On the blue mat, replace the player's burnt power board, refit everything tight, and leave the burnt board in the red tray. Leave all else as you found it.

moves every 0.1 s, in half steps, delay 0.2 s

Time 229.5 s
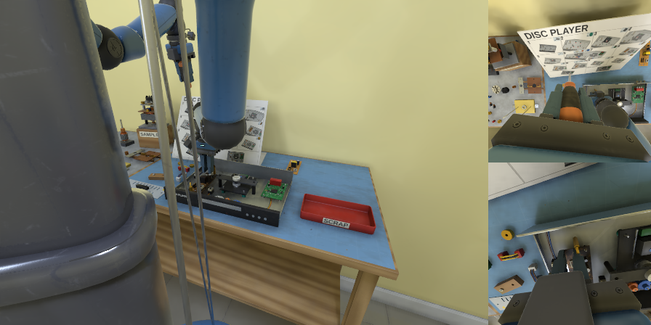C525 R466602445500600500594500465016e489534369 L444522482508597523584506446029e415495399

hold
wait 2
R500502500
R502504498
hold
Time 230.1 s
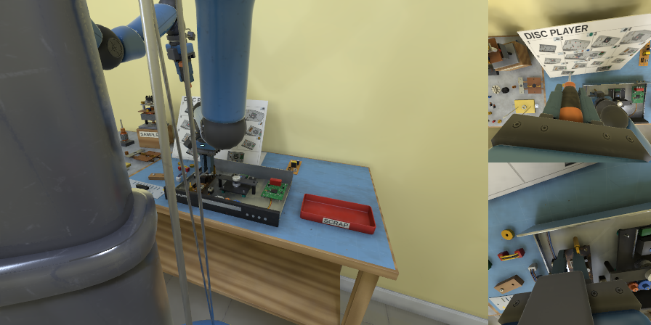C525 R466602445500600500594500465016e489534369 L445522482508597523584506446029e415495399

R502504498
R505504497
hold
R504504499
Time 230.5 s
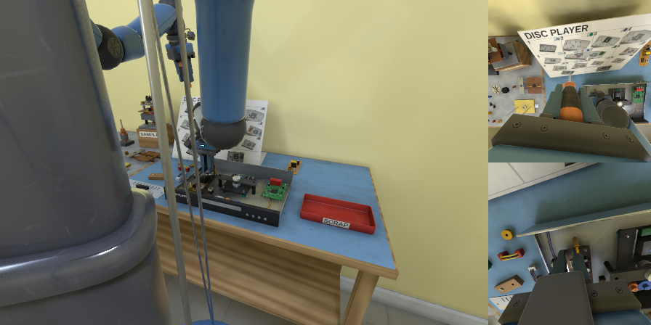C525 R466602445500600500594500465016e489534369 L444522482508597523584506446029e415495399

hold
R503504497
hold
hold
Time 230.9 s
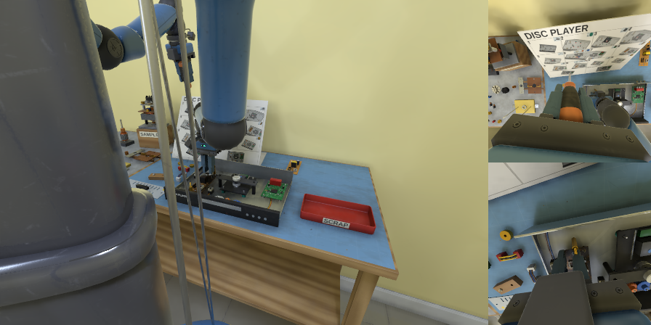C525 R467602445500600500594500465016e490535368 L444522482508597523584505446029e415495399

hold
hold
hold
hold
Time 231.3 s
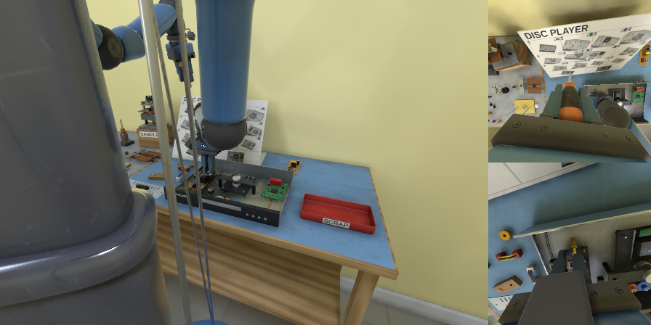C525 R467602444500600500594500465016e490535368 L445522482508597523584506446029e415495399

hold
hold
hold
hold
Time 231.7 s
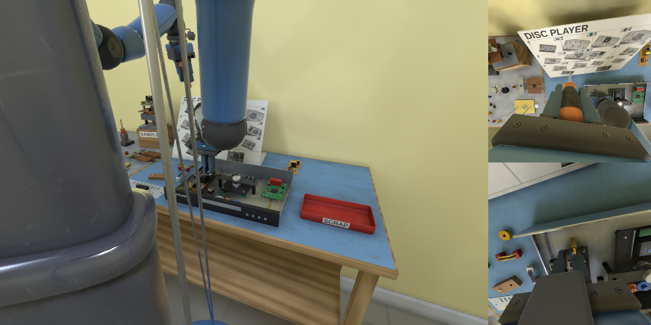C525 R467602444500600500594500465016e490535368 L445522482508597523584506446029e415495399

R502502498
R504502499
R504500499
R502498498
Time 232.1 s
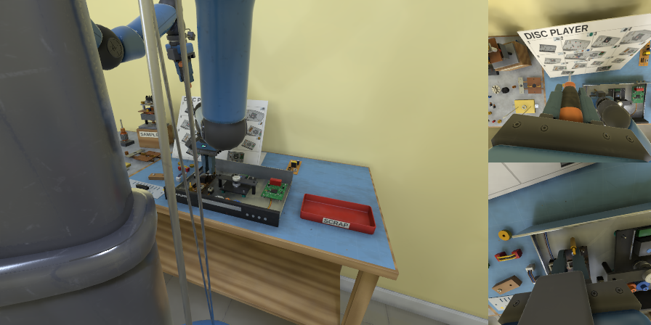C525 R467602444500600500594500465016e490535368 L444522482508597523584505446029e415495399

R502494498
R506494499
R508496500
hold
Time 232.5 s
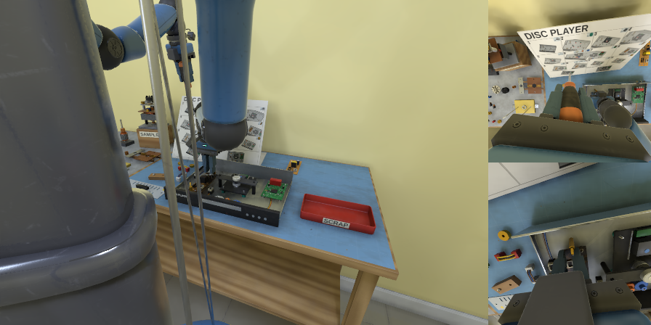C525 R468601444500600500594500465016e490535367 L444522482508597523584505446029e415495399

hold
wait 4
R502500500500500500496
R502500498
hold
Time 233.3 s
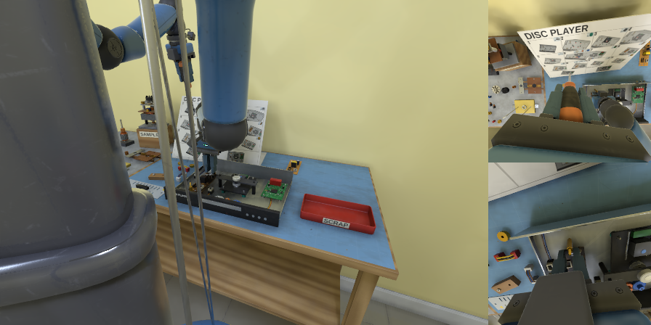C525 R469601444500600500594500465016e490535367 L444522482508597523584505446029e415495399

hold
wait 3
R502500500
hold
R502504498
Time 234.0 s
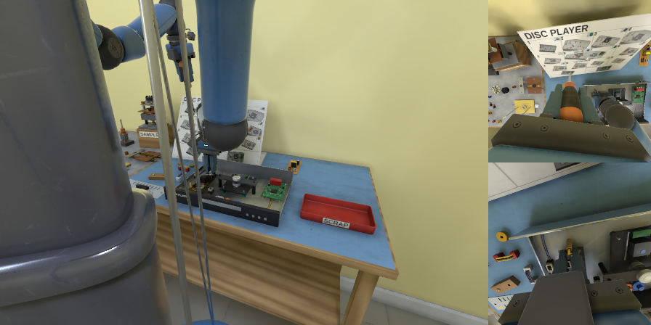C525 R469601444500600500594500465012e490535367 L444522482508597523584505446029e415495399

R502506498
R500508498
R500506500
hold
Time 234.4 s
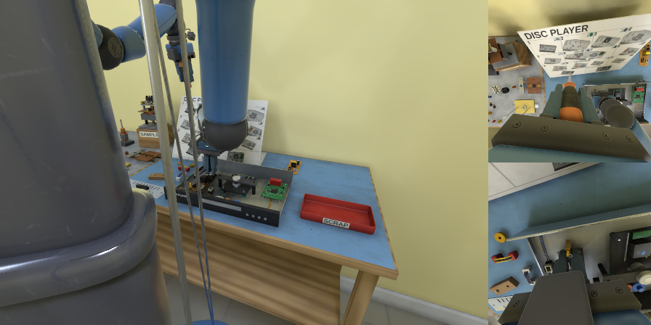C525 R470602444500600500594500465012e490535367 L445522482508597523584505446029e415495399

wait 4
R500500500500500500496
hold
hold
hold
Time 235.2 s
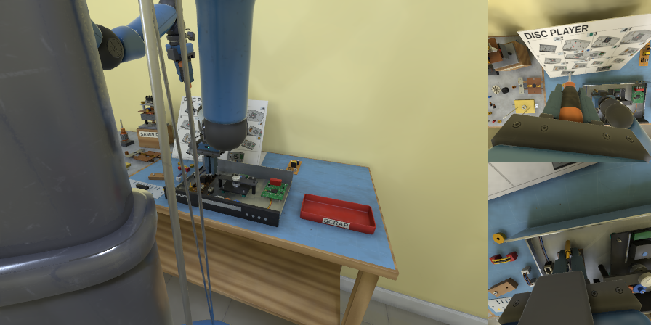C525 R470603444500600500594500465012e490535367 L444522482508597523584505446029e415495399

R500498500
R500494500500500500497
R500492500
hold
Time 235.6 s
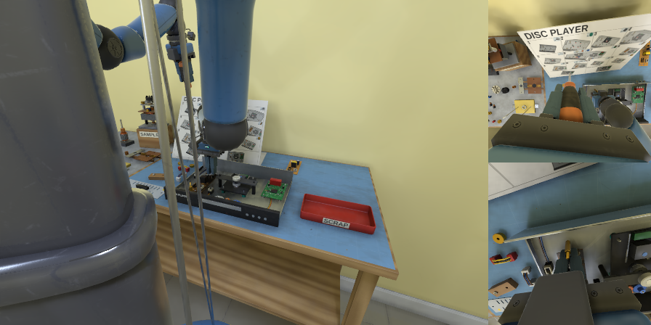C525 R470603444500600500594500465008e490535367 L445522482508597523584505446029e415495399

hold
hold
R500490498
R500478498
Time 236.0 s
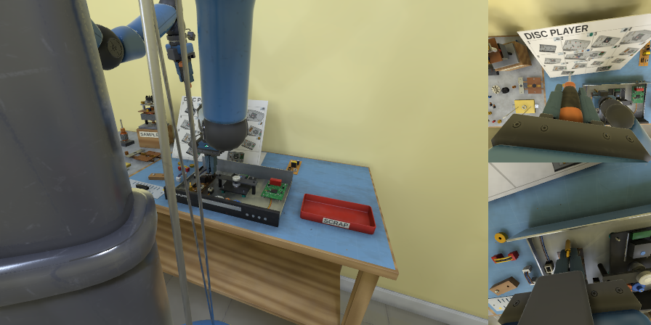C525 R470602444500600500594500465007e490535367 L444522482508597523584505446029e415495399

R500458500
R496442501
R481428504
R461426508
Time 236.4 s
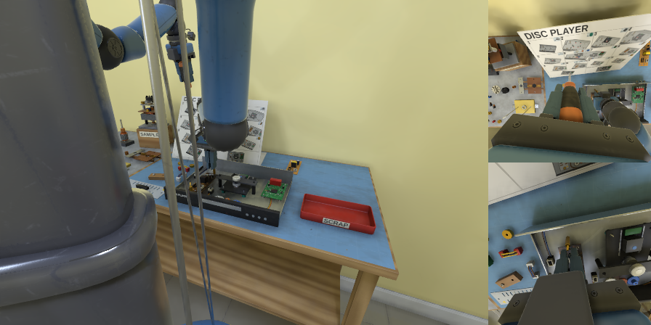C525 R470595444500600500594500465007e491535367 L445522482508597523584505446029e415495399

R429444513
R398472514
R381504508
R377528501
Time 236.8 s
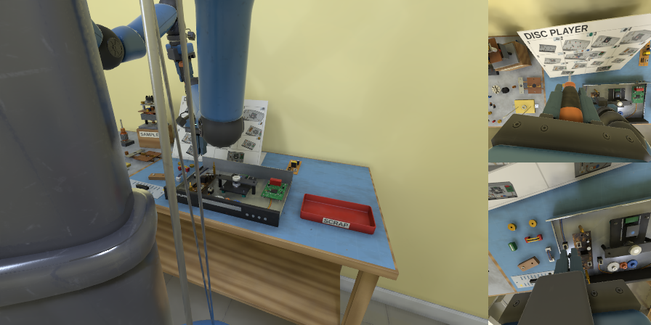C525 R458582446500600500594500465007e488534371 L445522482508597523584506446029e415495399

R381548492
R393558484
R420560482
R448554486
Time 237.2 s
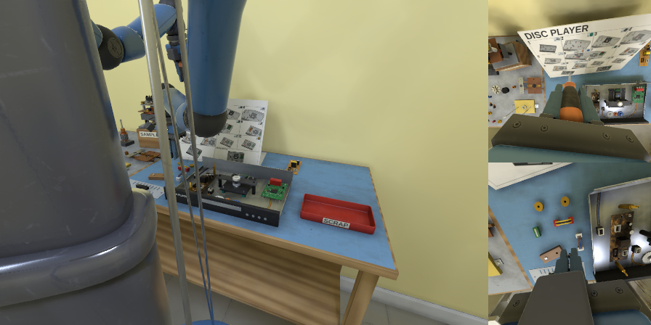C525 R432589446501600500594499465007e478531379 L444522482508597523584505446029e415495399

R475534494
hold
hold
hold
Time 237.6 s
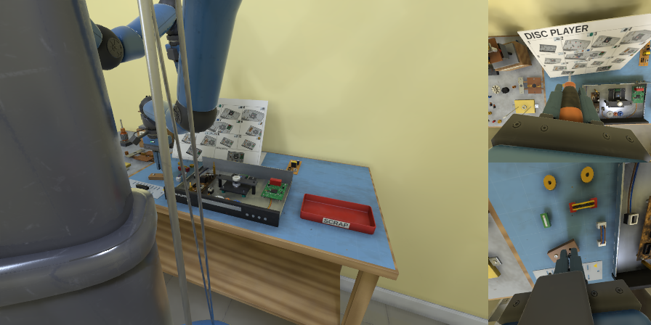C525 R422598443501600500594499465007e472529382 L444522482508597523584505446029e415495399

hold
hold
hold
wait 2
R500510498
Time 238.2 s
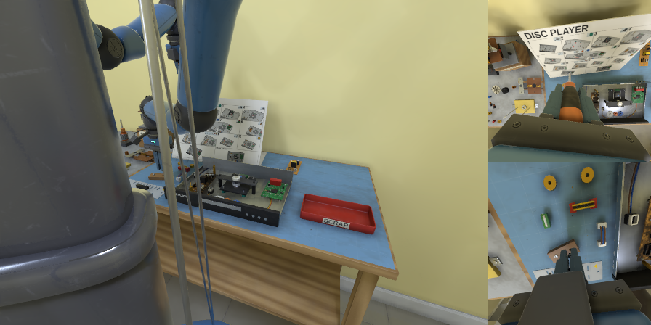C525 R422598443500600500594500465007e472529382 L444522482508597523584505446029e415495399

R500520498
R500524498
R500524500
R498520500
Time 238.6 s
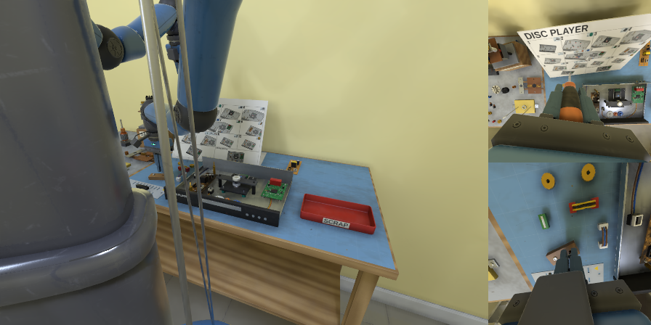C525 R422602443500600500594500465007e472529382 L445522482508597523584506446029e415495399

R500510500
R500504500
hold
hold
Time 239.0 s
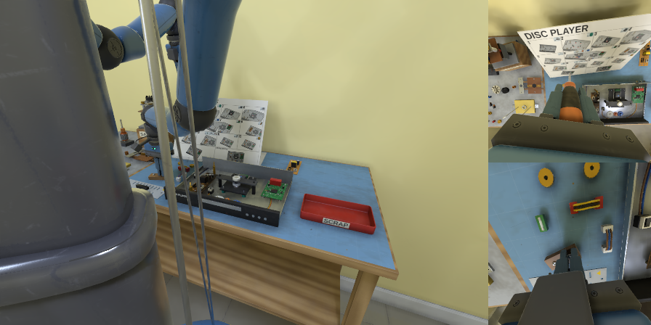C525 R422605443500600500594500465007e472529383 L444522482508597523584505446029e415495399

R500502498500500500508
hold
hold
hold
R500494498
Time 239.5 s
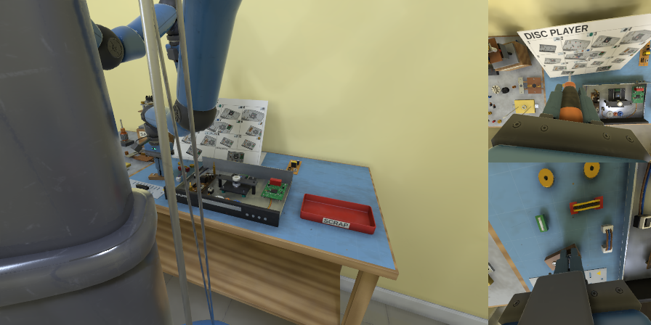C525 R422605443500600500594500465013e472529383 L445522482508597523584505446029e415495399

R500484498
R507466497
R520446494
R542438487
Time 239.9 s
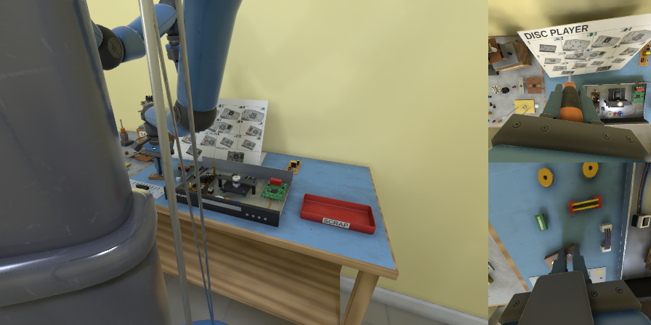C525 R422603443500600500594500465015e473529382 L444522482508597523584505446029e415495399

R567446476
R587462468
R600480463
R605494462
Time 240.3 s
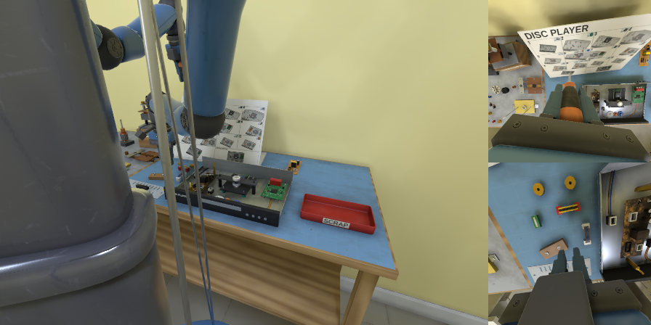C525 R431592440500600500594500465015e479532376 L444522482508597523584505446029e415495399

R605504462
R593510467
R574512473
R547510484
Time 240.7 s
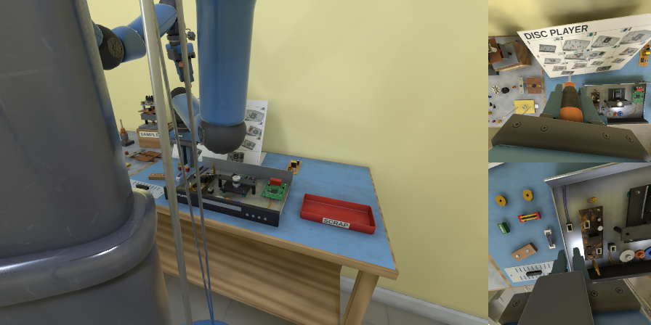C525 R453589433499600500594501465015e491535362 L445522482508597523584505446029e415495399

R520504492
hold
hold
hold
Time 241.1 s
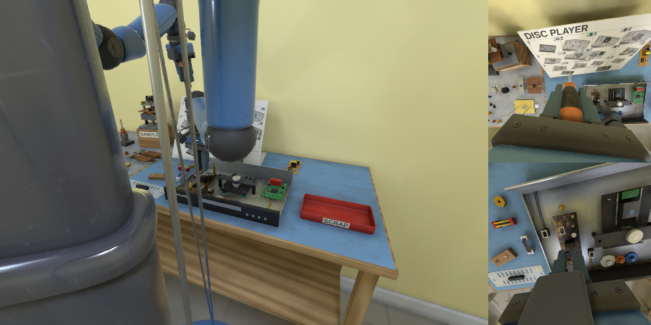C525 R464591429500600500594500465015e494535355 L445522482508597523584506446029e415495399

hold
hold
hold
hold
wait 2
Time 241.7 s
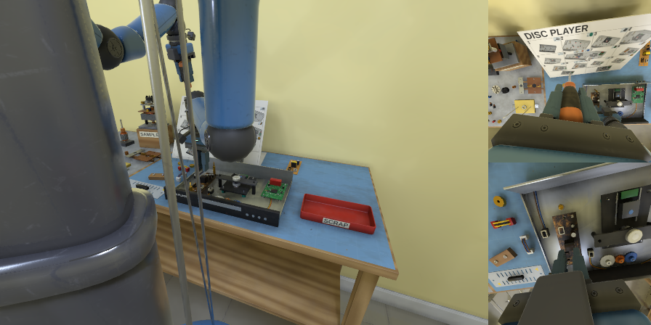C525 R464591429500600500594500465015e494535355 L444522482508597523584505446029e415495399

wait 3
R500502500500500500519
R500508500
R500514500
R502522500
R502532502
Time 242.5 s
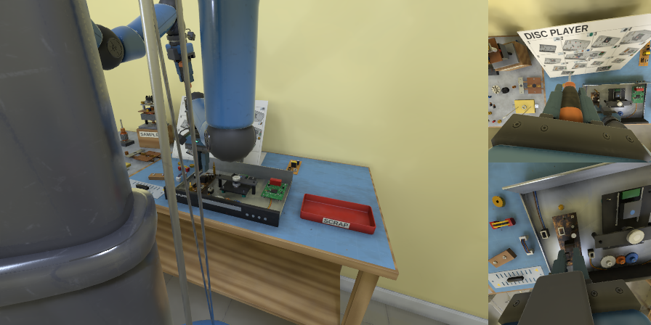C525 R464593429500600500594500465015e494535355 L444522482508597523584505446029e415495399

R500540500
R500532500
R500520500
hold
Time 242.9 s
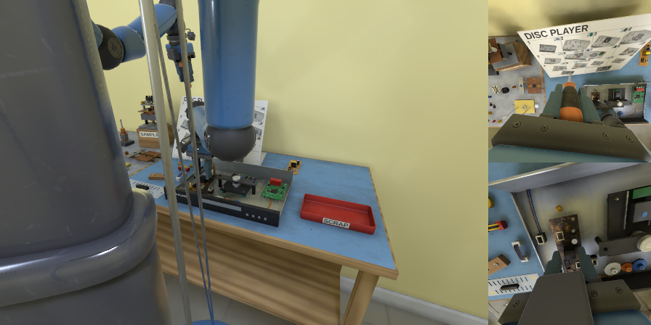C525 R464600429500600500594500465034e494535355 L445522482508597523584505446029e415495399

hold
hold
R500500498
R500500498500500500483
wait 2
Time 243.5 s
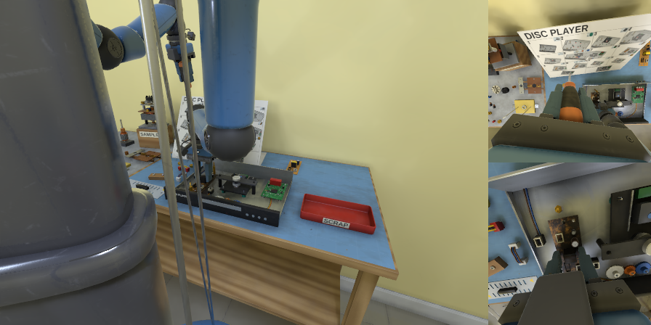C525 R464602429500600500594500465034e494535355 L444522482508597523584505446029e415495399

hold
hold
hold
R500498500
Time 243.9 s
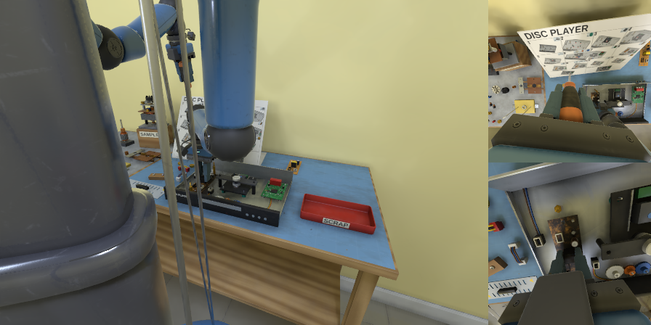C525 R464602429500600500594500465021e494535355 L444522482508597523584505446029e415495399

R500492500500500500495
R500482500
R500464500
R500448498500502500500
R503432497500504500500
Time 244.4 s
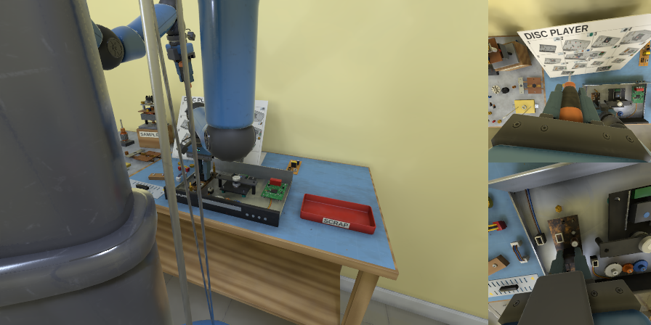C525 R464599429500600500594500465021e494535355 L445522482508597523584505446029e415495399

R510422494500508500500
R534422493500518500500
R564432496498530500500
R592454500498538500500
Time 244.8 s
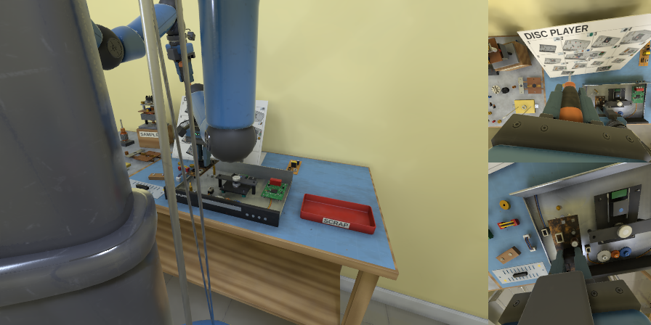C525 R468581428500600501591501458021e494535353 L444522482508597523584505446029e415495399

R611474500500542498500
R618490495500542498500
R619498490500540498500
R621504480500540498500
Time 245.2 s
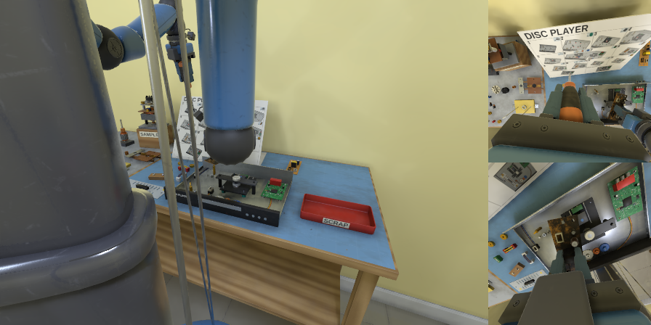C525 R487575428499600500577501436021e494535351 L445522482508597523584505446029e415495399

R619510473500540498500
R616514464498538498500
R614516458498538498500
R610518449500538498500
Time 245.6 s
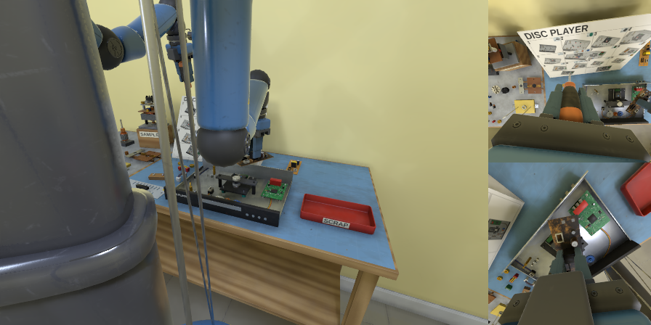C525 R512576424499600500555501416021e491535348 L444522482508597523584505446029e415495399

R607520442498538498500
R604522437498536498500
R599524432498536498500
R594526427498538498500
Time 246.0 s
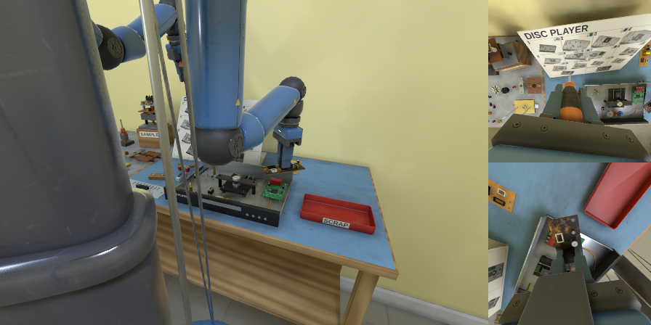C525 R539580411499600500526501403021e488535351 L445522482508597523584505446029e415495399

R591530422498538498500
R589534423500536498500
R583536430500534498500
R570536450498528500500
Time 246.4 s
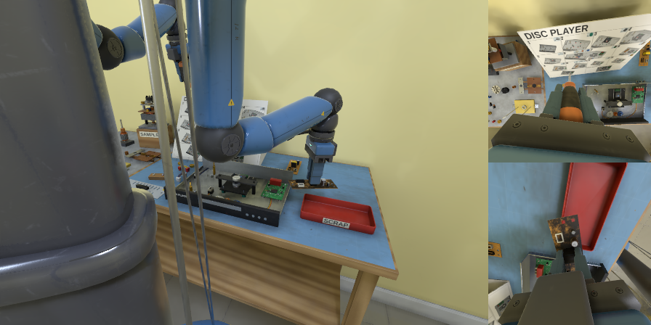C525 R556586396499600500501500400021e489535354 L444522482508597523584505446029e415495399

R556530469498520500500
R532518487
hold
hold
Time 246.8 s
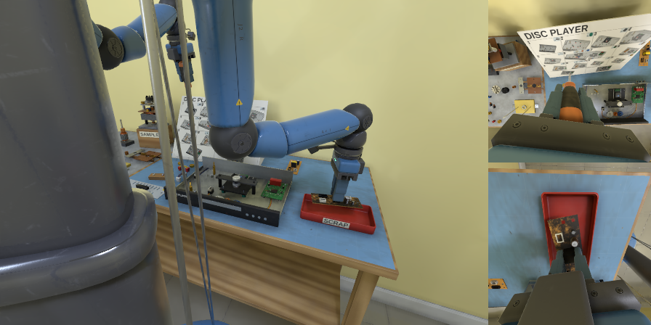C525 R571593387499600500483500401021e496535358 L445522482508597523584506446029e415495399

hold
hold
hold
hold
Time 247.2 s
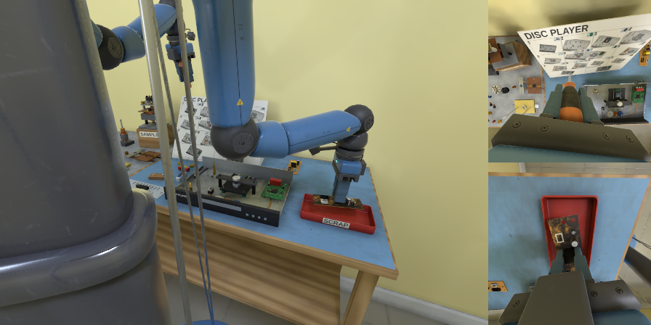C525 R570593387500600500483500401021e496535358 L444522482508597523584505446029e415495399

hold
hold
hold
R489500504
R478502507
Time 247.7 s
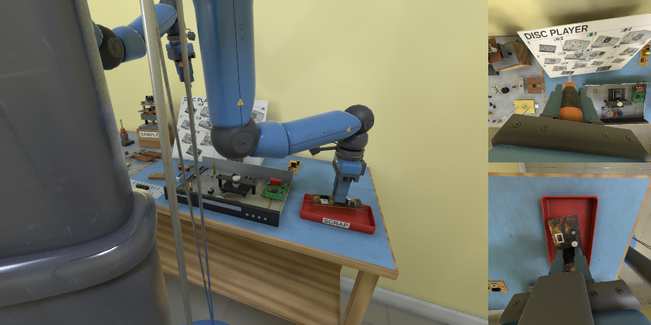C525 R571593387500600500483500401021e496535358 L445522482508597523584506446029e415495399

R467502511
R458502515500502500500
R456506515
R460510514
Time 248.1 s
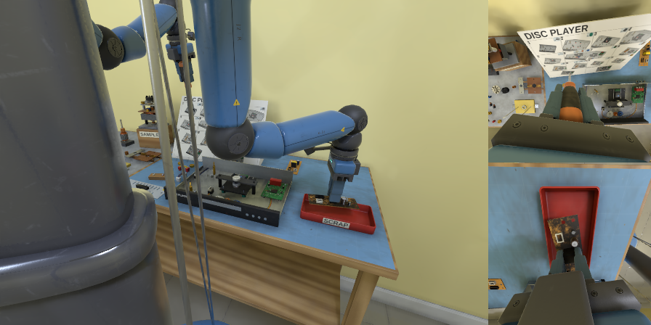C525 R565593389500600500483500401021e491535356 L445522482508597523584506446029e415495399

R471520510
R482534506
R493540503
R500536500
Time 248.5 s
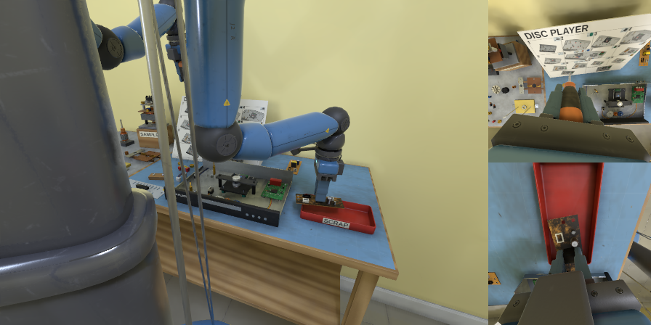C525 R558596392500600500482500402021e487535354 L444522482508597523584505446029e415495399

R498534498
R498528500
hold
hold
